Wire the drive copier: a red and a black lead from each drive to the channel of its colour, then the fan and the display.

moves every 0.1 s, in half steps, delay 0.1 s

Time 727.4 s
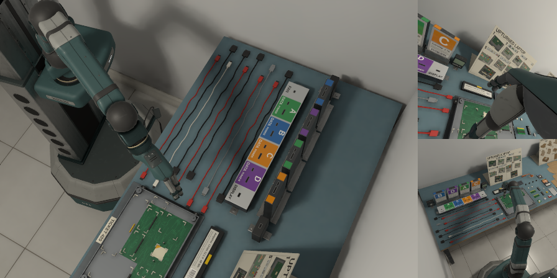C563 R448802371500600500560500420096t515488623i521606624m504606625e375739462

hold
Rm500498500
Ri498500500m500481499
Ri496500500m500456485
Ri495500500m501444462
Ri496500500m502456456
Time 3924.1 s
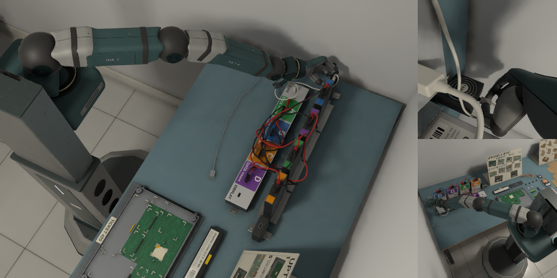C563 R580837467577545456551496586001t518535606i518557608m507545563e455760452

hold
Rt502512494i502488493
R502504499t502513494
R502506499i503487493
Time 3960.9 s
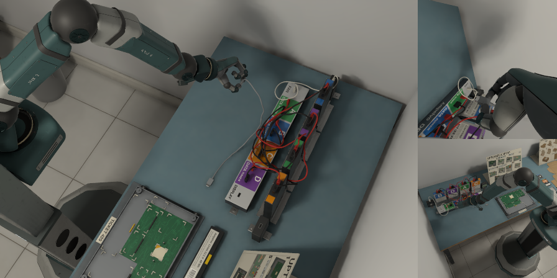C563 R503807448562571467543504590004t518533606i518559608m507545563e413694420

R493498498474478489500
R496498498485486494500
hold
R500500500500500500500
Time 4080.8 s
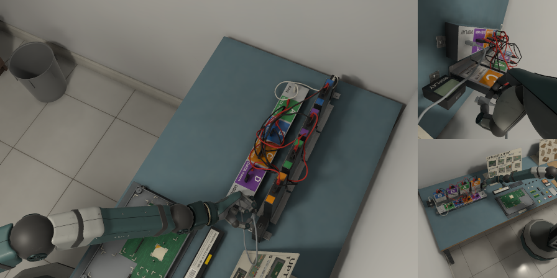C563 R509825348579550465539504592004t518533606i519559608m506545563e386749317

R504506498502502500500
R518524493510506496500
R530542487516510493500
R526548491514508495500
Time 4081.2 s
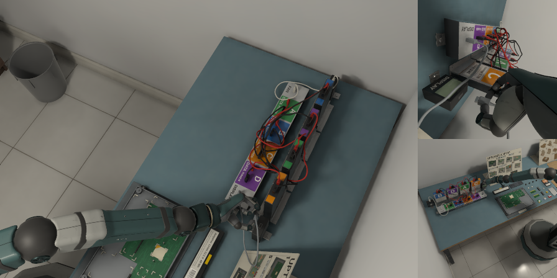C563 R512830347579550465542497591004t518533606i519559608m506545564e387757316

R514536497508504496500t500505498i500494497
R504518500t500504498m500500499
R502506500i500495498
Ri501495498
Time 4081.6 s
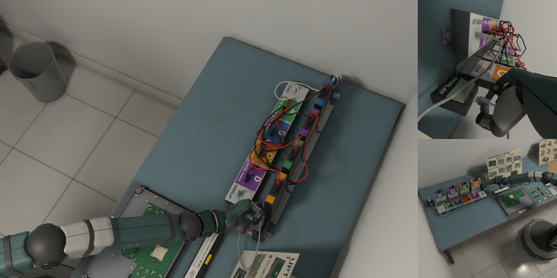C563 R514835346579550465544493590004t518533606i518559608m506545563e388765316

Rm500500501
hold
hold
hold
R500498500
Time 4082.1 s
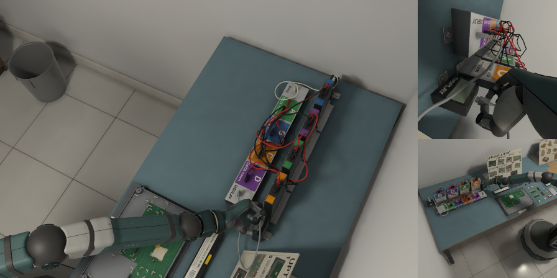C563 R514835346579550465544493590004t518533606i518560609m506545564e388765316

hold
hold
hold
R500502500498500502500
R500502500496498502500
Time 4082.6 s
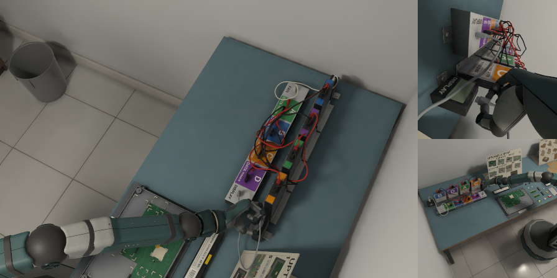C563 R514835346579550465544493590004t518533606i518560609m506545564e388765316

hold
R500500500498500502500
R500502498498500502500
hold
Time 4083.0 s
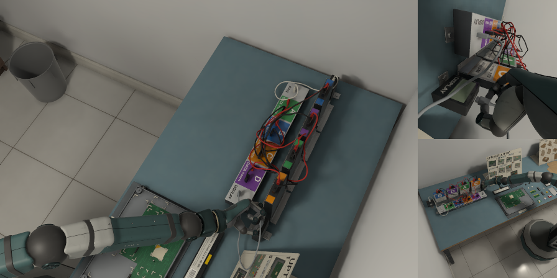C563 R515835346579551465543496590004t518533606i518560609m506545564e388765316

R500502500
R500502500
hold
hold
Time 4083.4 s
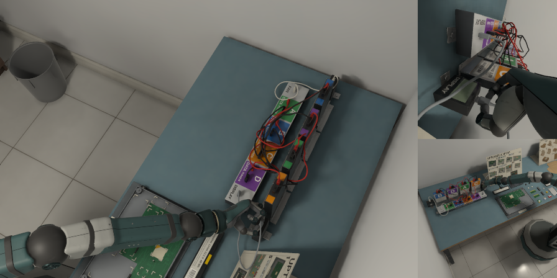C563 R515836346579551465543496590004t518533606i518560609m506545564e388766316

hold
R498496502
R498494502
hold
hold
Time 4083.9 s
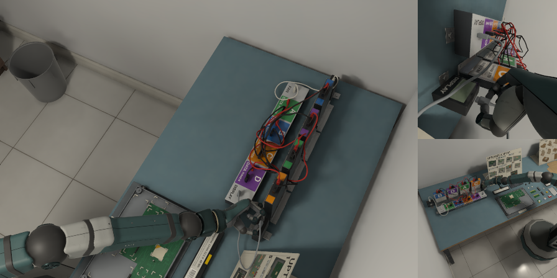C563 R514835347579551465543496590004t518533606i518560609m506545564e388765316

R500502500
R500504500
hold
R500502500
hold
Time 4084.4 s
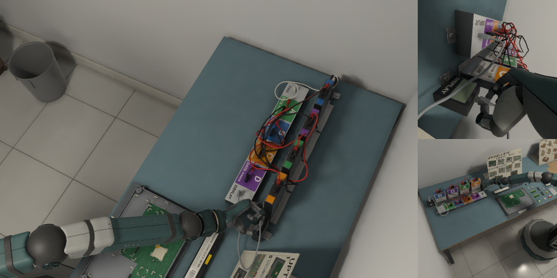C563 R514835347579551465543496590004t518533606i518559609m506545564e388765316

hold
R498498500500500490500
R498496498503498480500
R498498498503498480500
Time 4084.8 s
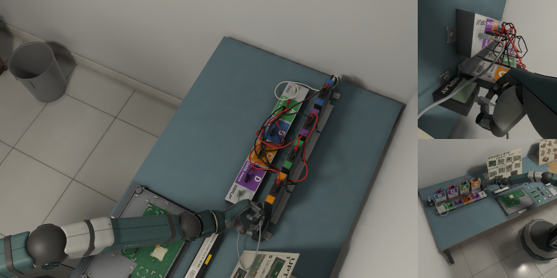C563 R514835346582545466542492590004t518533606i518560609m506545564e388765316

R498500498501500484500
R500502500500500490500
R500502500
R500502500
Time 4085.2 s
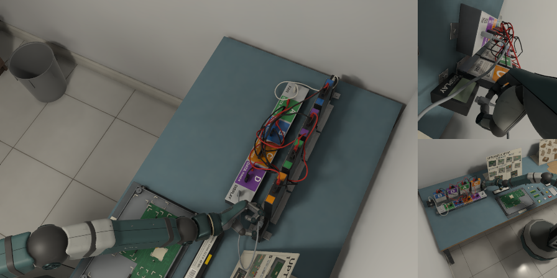C563 R514835346586539466541488590004t518533606i518560609m506545564e388766316

hold
R500502500
hold
hold
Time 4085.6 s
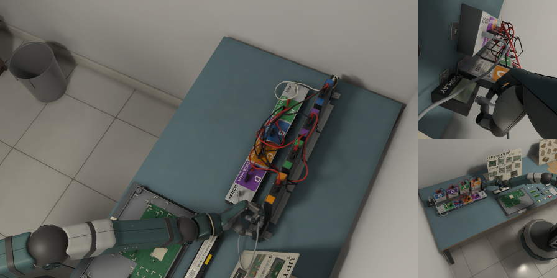C563 R514835346586539466541488590004t518533606i518560609m506545564e388767316

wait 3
R500496500500500508500
R502494500499500516500
R502494500497500516500
R502498500497500514500
